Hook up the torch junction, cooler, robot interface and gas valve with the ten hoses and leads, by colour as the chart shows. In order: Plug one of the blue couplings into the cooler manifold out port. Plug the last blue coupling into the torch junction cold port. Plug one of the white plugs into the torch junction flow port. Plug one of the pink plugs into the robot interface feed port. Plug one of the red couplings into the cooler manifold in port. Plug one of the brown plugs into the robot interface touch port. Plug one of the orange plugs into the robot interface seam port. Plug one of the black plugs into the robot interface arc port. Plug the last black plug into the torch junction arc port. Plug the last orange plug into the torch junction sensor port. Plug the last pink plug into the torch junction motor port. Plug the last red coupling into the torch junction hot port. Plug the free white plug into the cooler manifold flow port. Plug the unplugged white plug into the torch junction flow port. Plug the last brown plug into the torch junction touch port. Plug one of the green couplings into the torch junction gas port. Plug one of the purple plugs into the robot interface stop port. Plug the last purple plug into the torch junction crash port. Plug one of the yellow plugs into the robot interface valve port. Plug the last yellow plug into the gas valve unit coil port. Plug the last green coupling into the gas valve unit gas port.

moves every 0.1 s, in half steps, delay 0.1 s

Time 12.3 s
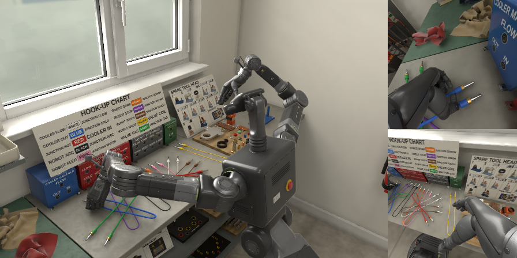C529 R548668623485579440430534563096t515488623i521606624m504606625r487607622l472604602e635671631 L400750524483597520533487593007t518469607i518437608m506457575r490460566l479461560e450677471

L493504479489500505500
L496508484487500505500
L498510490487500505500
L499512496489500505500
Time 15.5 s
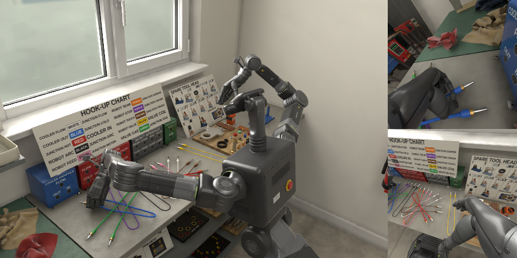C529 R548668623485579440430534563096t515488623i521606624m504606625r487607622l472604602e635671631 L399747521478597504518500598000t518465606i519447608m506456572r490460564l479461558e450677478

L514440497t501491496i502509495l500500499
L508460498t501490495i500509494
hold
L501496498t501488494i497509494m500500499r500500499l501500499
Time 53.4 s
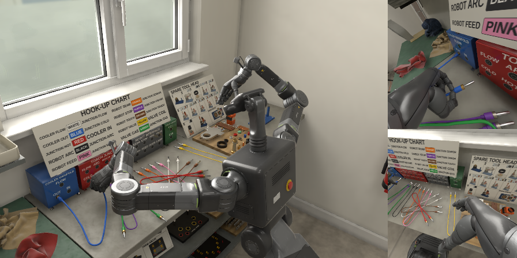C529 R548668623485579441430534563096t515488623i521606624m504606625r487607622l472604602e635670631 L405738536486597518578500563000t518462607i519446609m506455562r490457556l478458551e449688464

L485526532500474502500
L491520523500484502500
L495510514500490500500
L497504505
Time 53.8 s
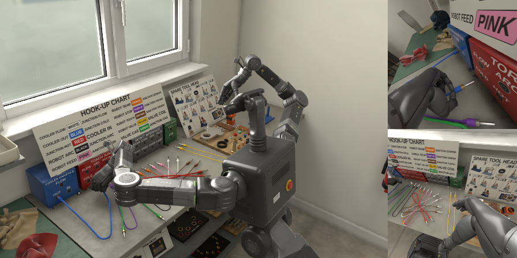C529 R548668623485579440430534563096t515488623i521606624m504606625r487607622l472604602e635671631 L402743542482597516566500575000t518462607i519446610m506455562r490457556l478458551e448690477

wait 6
L500498498
hold
hold
hold
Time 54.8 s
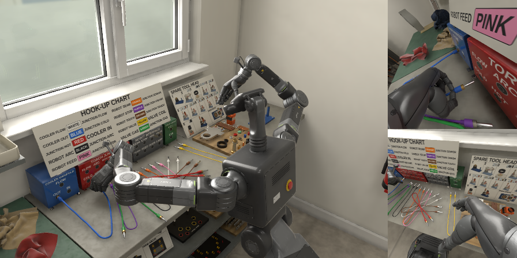C529 R549668623485579440430534563096t515488623i521606624m504606625r487607622l472604602e635671631 L402744543482597515565500576000t518462607i519446610m506455562r490457556l478458551e448691479

L496498501500498500500
L493498506500496500500
L488498511500494500500
L486498512
L484498512500496500500
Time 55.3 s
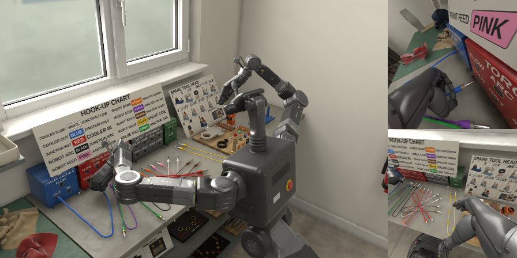C529 R549668623485579440430534563096t515488623i521606624m504606625r487607622l472604602e635671631 L401744544482597515564500577000t518462607i519446610m506455562r490457556l478458551e449691481

L488498509
L490498509
L489498507
L491498506
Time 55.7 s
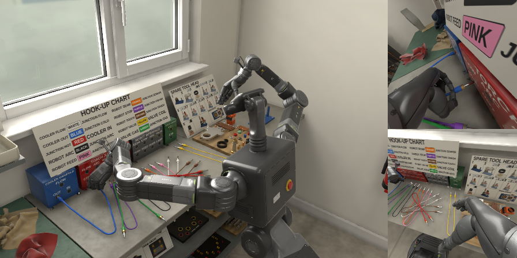C529 R548668623485579440430534563096t515488623i521606624m504606625r487607622l472604602e635671631 L398744546482597514562500578000t518462607i519446610m506455562r490457556l478458551e449691485

L493498504
hold
hold
hold
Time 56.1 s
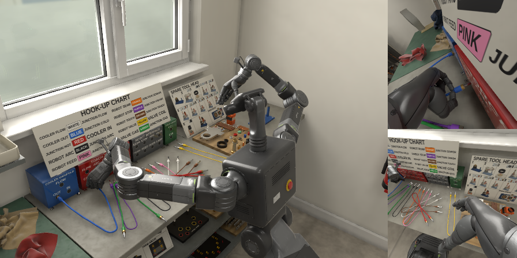C529 R549668623485579440430534563096t515488623i521606624m504606625r487607622l472604602e635671631 L396744548482597514562500578000t518462607i519446610m506455562r490457556l478458551e449691487

L496496501502500501500
L493494504505500505500
L489494507
L488494509503500505500
L486496512503500503500
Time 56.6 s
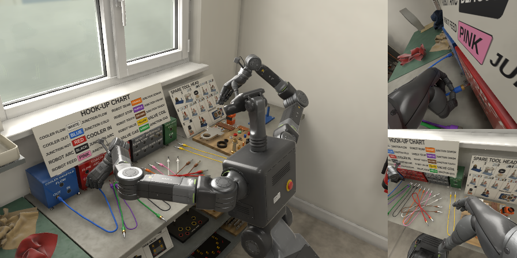C529 R549668623485579441430534563096t515488623i521606624m504606625r487607622l472604602e635671631 L395743548480597516562500578000t517461607i519446610m506455562r490457556l478458551e449691487

L488496511
L486494512
L484494512503500503500
L486496512
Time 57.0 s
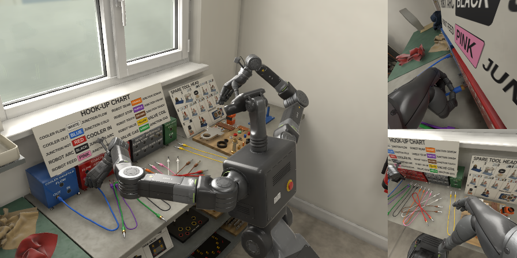C529 R549668623485579441430534563096t515488623i521606624m504606625r487607622l472604602e635670631 L394743549479596517562500578000t517461607i519446610m506455562r490457556l478458551e450692489

hold
hold
hold
hold
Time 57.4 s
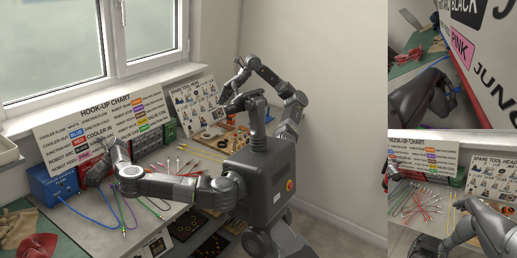C529 R548668623485579440430534563096t515488623i521606624m504606625r487607622l472604602e635670631 L393743551478596517562500578000t517461607i519446610m506455562r490457556l478458551e450692490

L493496506
L487496507
L488498509
L487498507
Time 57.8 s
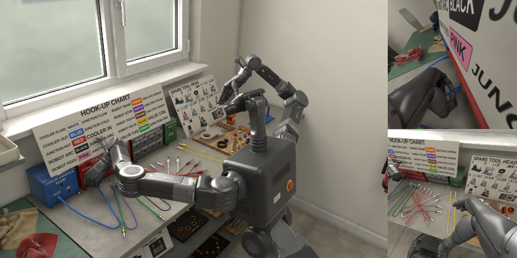C529 R549668623485579441430534563096t515488623i521606624m504606625r487607622l472604602e635670631 L392743551478596517562500578000t517461607i519446610m506455562r490457556l478458551e450692490

L491498504
L494498501
L498498499
L503498495
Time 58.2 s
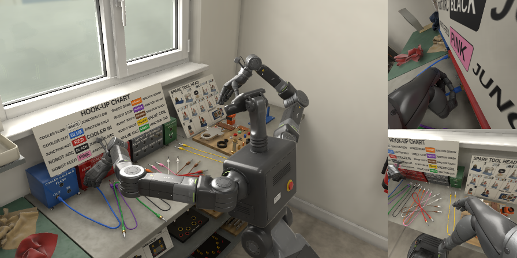C529 R549668623485579441430534563096t515488623i521606624m504606625r487607622l472604602e635670631 L392743551478596518562500578000t517461607i519446610m506455562r490457556l478458551e450692490

R500498498
hold
Lt504476482i506525479
hold
